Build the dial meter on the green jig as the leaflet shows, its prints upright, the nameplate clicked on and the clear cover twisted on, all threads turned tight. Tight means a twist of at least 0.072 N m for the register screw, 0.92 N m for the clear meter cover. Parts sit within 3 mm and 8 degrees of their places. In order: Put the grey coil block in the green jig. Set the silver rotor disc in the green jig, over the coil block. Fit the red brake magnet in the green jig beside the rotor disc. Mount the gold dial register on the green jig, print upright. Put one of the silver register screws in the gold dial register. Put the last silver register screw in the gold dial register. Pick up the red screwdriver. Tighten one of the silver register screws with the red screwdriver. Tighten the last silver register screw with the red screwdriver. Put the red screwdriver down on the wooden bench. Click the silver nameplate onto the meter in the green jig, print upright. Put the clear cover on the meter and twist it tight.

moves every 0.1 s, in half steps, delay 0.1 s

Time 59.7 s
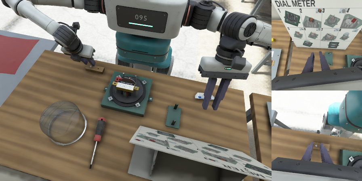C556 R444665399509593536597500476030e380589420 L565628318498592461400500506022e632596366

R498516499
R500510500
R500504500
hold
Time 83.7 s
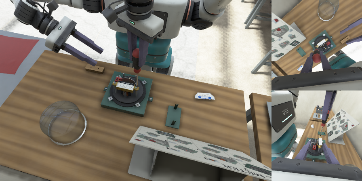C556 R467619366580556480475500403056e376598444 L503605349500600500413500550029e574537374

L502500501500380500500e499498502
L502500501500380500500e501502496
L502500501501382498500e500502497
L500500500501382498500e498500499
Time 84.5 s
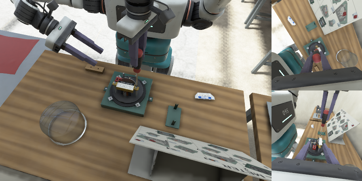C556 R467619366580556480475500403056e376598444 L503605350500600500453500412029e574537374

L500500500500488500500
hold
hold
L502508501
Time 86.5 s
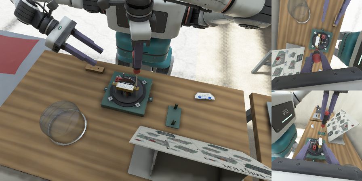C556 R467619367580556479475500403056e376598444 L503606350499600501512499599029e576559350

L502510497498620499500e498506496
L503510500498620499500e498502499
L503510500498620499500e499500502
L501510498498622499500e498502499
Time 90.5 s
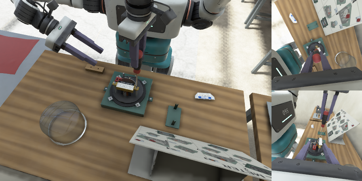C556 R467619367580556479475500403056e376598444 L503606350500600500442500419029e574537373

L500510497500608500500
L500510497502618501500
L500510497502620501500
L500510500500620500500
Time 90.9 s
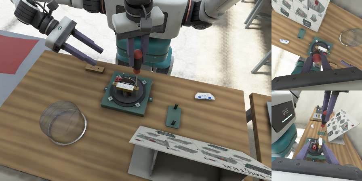C556 R467619367580556479475500403056e376598444 L503606350500600500401500489029e576544364

L500510500500620500500e503534464
L501510498502622501500e503534467
L502510497503622500500
L502510497501620498500
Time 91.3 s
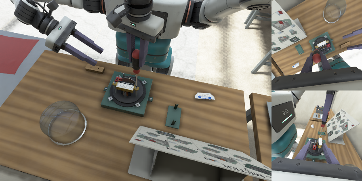C556 R467619367580556479475500403056e376598444 L503606350500600500430500571029e577551357

L502510497500620500500
L504510495500620500500e498534470
L504510495500620500500e494532475
L502510497498620499500e495524483
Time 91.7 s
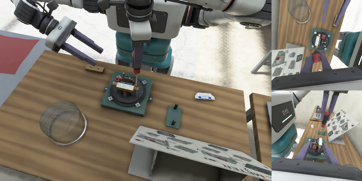C556 R467619367580556479475500403056e376598444 L503606350499600501511499599029e576559351

L502510497498622499500e497514490
L502510497498622499500e500502497
L503510500498620499500e498502499
L503510500498620499500e498504499
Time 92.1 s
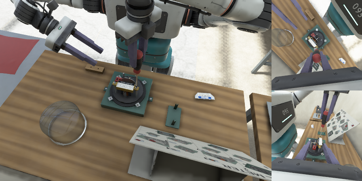C556 R467619367580556479475500403056e376598444 L503606350499600501585500553029e576560350

L500510500498622499500e497502498
L498510499498622499500e497504498
L498510499498612499500e497500500
L500510497500570500500e500498500
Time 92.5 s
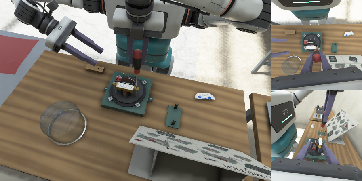C556 R467619367580556480475500403056e376598444 L503607350500600500595500469029e575560350

L500510497500528500500
hold
hold
L500498500
L500488500500492500500
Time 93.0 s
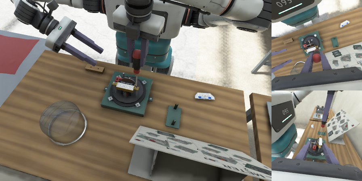C556 R467619367580556480475500403056e376598444 L503607350500600500591500458029e575560350

L502488501500450500500
L500494503500406500500e504470524
L499498502500386500500
L498498499500380500500
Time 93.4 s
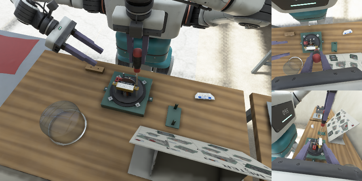C556 R467619366580556480475500403056e376598444 L503605350500600500600500504029e576554354

L498500499500380500500e502466530
L498502499500382500500
L498500499500382500500e501466534
L501500498500380500500
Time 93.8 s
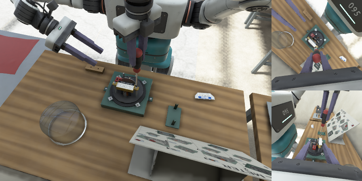C556 R467619366580556480475500403056e376598444 L503605350500600500559500581029e577547360

L501500498498380499500
L500500500498382499500e492466539
L498500499500382500500
L500500500500382500500e490468545
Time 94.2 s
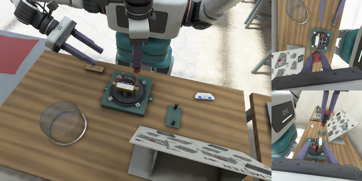C556 R467619366580556480475500403056e376598444 L503605350500600500473500596029e575540368

L501500498500382500500
L501500498498380499500e493482528
L503500500500380500500e498494509
L503500500500382500500e502500501
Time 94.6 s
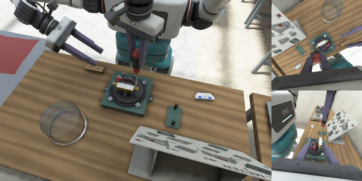C556 R467619366580556480475500403056e376598444 L503605350500600500408500539029e574536375

L500500500500382500500e501502498
L500500500501382498500e500502497
L502500501501380498500e500502497
L502502501500384500500e500500500
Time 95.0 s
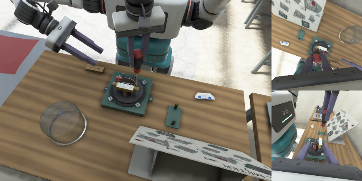C556 R467619366580556480475500403056e376598444 L503605349500600501412500453029e574537374

L502500501498406499500e505506491
L500498500500432500500e503506490
L500500500500462500500
hold
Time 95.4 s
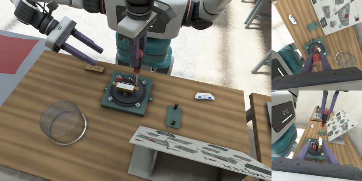C556 R467619366580556480475500403056e376598444 L503605350500600500456500410029e575537374

hold
hold
L498506499
L498512499500504500500
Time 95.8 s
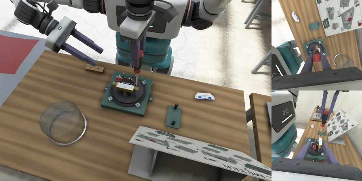C556 R467619366580556480475500403056e376598444 L503606350500600500458500409029e575537374

L500510500500526500500
L500506500500552500500
L501506498500584500500
L500506497502608501500
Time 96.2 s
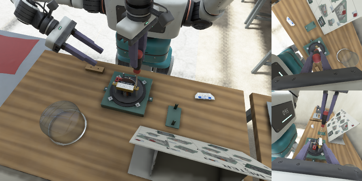C556 R467619367580556479475500403056e376598444 L503607350500600500428500431029e576540369

L500506497502618501500
L500508497500620500500
L500508500500620500500
L501508498500620500500e502532466
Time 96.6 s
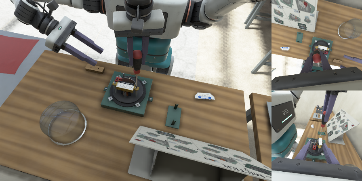C556 R467619367580556479475500403056e376598444 L503607350500600500401500512029e577548360

L500508497500620500500e499532469
L500508497500620500500e498536468
L500508497500622500500e496536469
L500508497500622500500e495536471
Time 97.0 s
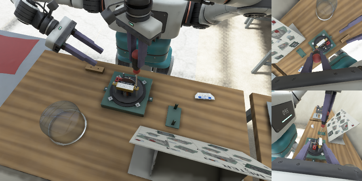C556 R467619367580556479475500403056e376598444 L503607350500600500447500585029e576554354

L500508500500620500500e494536472
L500508500500620500500e495528478
L500508500500620500500e499516489
L500508500500620500500e501506496
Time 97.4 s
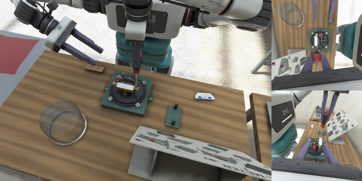C556 R467619366580556479475500403056e376598444 L503607350500600500533500594029e575560350

L500508500500622500500e501508496
L501508498500622500500e502504497
L501508498502620501500e503502500
L501508498502620501500e502504497
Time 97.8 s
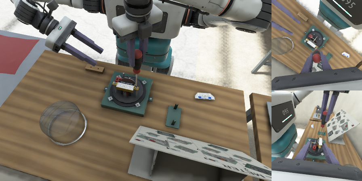C556 R467619367580556479475500403056e376598444 L503607350500600500594500533029e575560350

L500508500500622500500e501504498
L500506500500614500500e501506496
L500498500500570500500
L500488500502518501500e503484512
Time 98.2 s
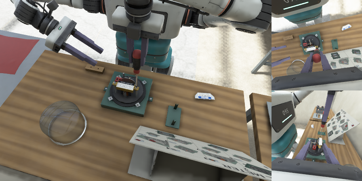C556 R467619366580556479475500403056e376598444 L503607350500600500592500460029e575560349

L500486500500456500500e509464527
L500492500500406500500e508460532
L498500499500386500500e506464528
L498500499500382500500
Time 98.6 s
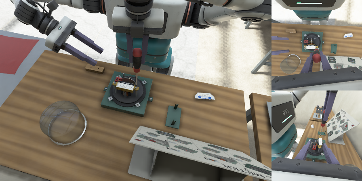C556 R467619366580556480475500403056e376598444 L503605350500600501599500516029e576553355

L498500499500380500500
L498500499500380500500e501466534
L500500500500382500500
L501500498498382499500
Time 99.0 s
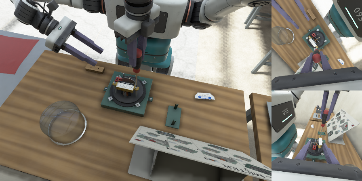C556 R467619366580556480475500403056e376598444 L503605350500600501549500587029e577546362

L501500498498382499500
L501500498500382500500
L500500500500380500500
L500500500500380500500e488470544
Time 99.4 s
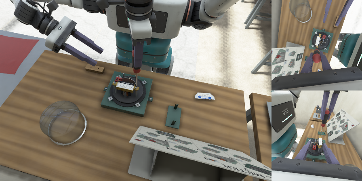C556 R467619366580556480475500403056e376598444 L503605350500600500463500593029e575540369

L501500498500382500500
L503500500500382500500e495486522
L502500501501382498500e499496504
L501500498500382500500e499500502
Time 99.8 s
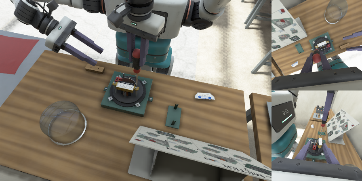C556 R467619366580556480475500403056e376598444 L503605350500600501404500529029e574537374

L500500500498380499500e500500503
L502500501501380498500e499500502
L502500501501382498500e498496503
L500500500500386500500e500500500
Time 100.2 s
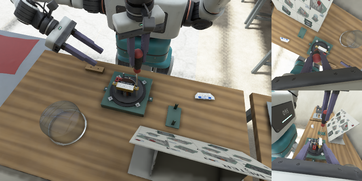C556 R467619366580556480475500403056e376598444 L503606350500600501418500443029e574536375

L499500502500406500500e503504492
L500500503500430500500
L500500500500462500500
L500500500500488500500
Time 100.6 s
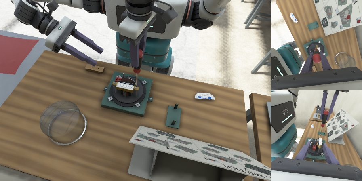C556 R467619366580556480475500403056e376598444 L503606350500600500458500409029e574536376

hold
hold
L502506501
L502512501500504500500
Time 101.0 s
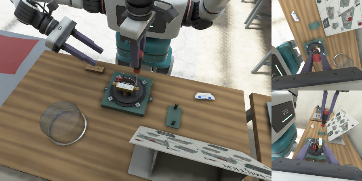C556 R467619366580556480475500403056e376598444 L503606350500600500458500409029e574536376

L501510498500524500500
L500506500501552498500
L500506497501584498500
L501506498501608498500
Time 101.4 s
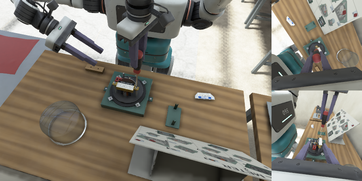C556 R467619366580556479475500403056e376598444 L503607350500600500428500430029e575539371

L501506498500618500500
L501506498500620500500
L501508498500620500500
L501508498500622500500e501534463
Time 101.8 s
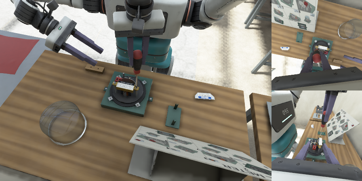C556 R467619367580556479475500403056e376598444 L503607350500600500401500511029e577546361

L500508500500622500500e498532468
L498508499500620500500e495534468
L498508499501620498500
L501508498500622500500
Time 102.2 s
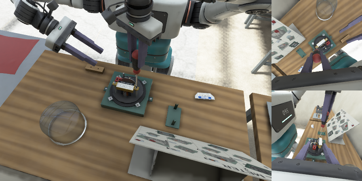C556 R467619367580556479475500403056e376598444 L503607350500600500447500585029e576553355

L501508498500622500500
L501508498500620500500e493534474
L500508500500620500500e495522483
L500508500500620500500e497512490
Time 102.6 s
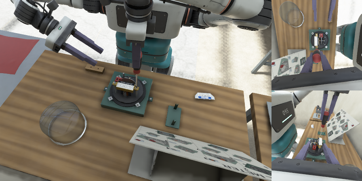C556 R467619366580556479475500403056e376598444 L503607350500600500533500594029e575560350

L500508500500622500500e500504497
L500508500500622500500e500504497
L500508500500620500500e501504498
L500508500500620500500e501502498
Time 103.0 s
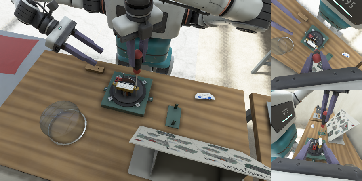C556 R467619367580556480475500403056e376598444 L503607350500600500594500533029e575560350

L500508500500622500500e501504498
L501506498500614500500e502500501
L501496498500572500500
L500488500500518500500
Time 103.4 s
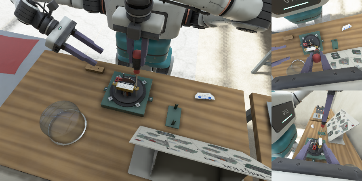C556 R467619366580556479475500403056e376598444 L503607350500600500592500460029e576560350

L500488500500456500500e502478514
L499494502500406500500e504466524
L497498500500384500500
L498500499500382500500
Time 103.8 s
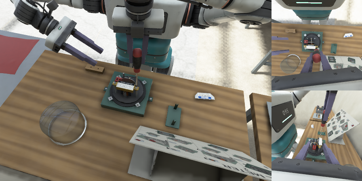C556 R467619366580556480475500403056e376598444 L503605350500600500599500516029e576554354

L501500498500382500500e504466531
L500500500500380500500
L498500499500380500500
L498500499500382500500e498468534
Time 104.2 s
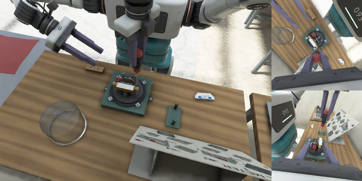C556 R467619367580556480475500403056e376598444 L503605350500600500549499587029e576548360

L500500497500382500500
L501500498498382499500
L501500498498382499500
L500500500500380500500
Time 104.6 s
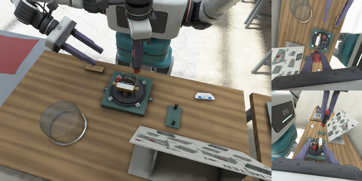C556 R467619366580556480475500403056e376598444 L503605349500600500463500593029e575541368

L502500501500380500500
L503500500500382500500
L501500498498382499500e494486521
L500500500498382499500e497496508
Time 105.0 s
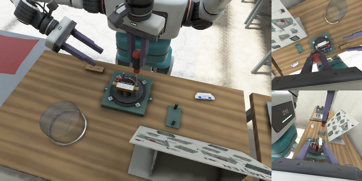C556 R467619366580556480475500403056e376598444 L503606349500600500404500529029e574537374

L500500500500382500500e499498504
L502500501500380500500e500498503
L502500501500380500500e500498500
L502500501500384500500e501502496
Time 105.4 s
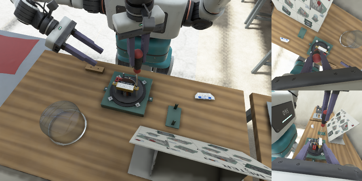C556 R467619366580556480475500403056e376598444 L503606350500600500418500443029e574536375

L502500501501406498500e502504494
L500500500501432498500e503508487
L500500500500462500500
L500500500
